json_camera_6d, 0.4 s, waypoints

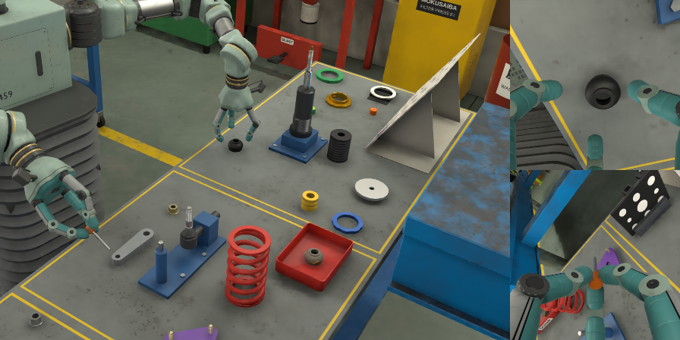R -291 99 1130, 69 71 -15, -54 65 54, 8, tips 0 -11 146, 10 7 146, -11 7 146. L -59 -104 1787, -8 81 58, 93 26 -24, 71, tips 0 44 147, 38 -22 146, -37 -21 146. Base. Camera 995, 7 -82 -57
{"right": {"position": [-0.291, 0.099, 1.130], "rotation": [-0.479, 0.288, -0.829, -0.543, 0.645, 0.538], "gripper": 0.008, "thumb": [0.000, -0.011, 0.146], "index": [0.010, 0.007, 0.146], "middle": [-0.011, 0.007, 0.146]}, "left": {"position": [-0.059, -0.104, 1.787], "rotation": [0.348, -0.521, 0.779, 0.935, 0.259, -0.244], "gripper": 0.071, "thumb": [0.000, 0.044, 0.147], "index": [0.038, -0.022, 0.146], "middle": [-0.037, -0.021, 0.146]}, "base": [0.000, 0.000, 0.000]}

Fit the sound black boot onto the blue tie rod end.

{"right": {"position": [-0.291, 0.099, 1.130], "rotation": [-0.480, 0.289, -0.828, -0.542, 0.645, 0.539], "gripper": 0.000, "thumb": [0.000, -0.001, 0.141], "index": [-0.009, -0.001, 0.135], "middle": [0.008, -0.002, 0.135]}, "left": {"position": [-0.056, -0.098, 1.788], "rotation": [0.348, -0.521, 0.779, 0.935, 0.259, -0.244], "gripper": 0.071, "thumb": [0.000, 0.043, 0.147], "index": [0.038, -0.022, 0.146], "middle": [-0.037, -0.021, 0.146]}, "base": [0.000, 0.000, 0.000]}
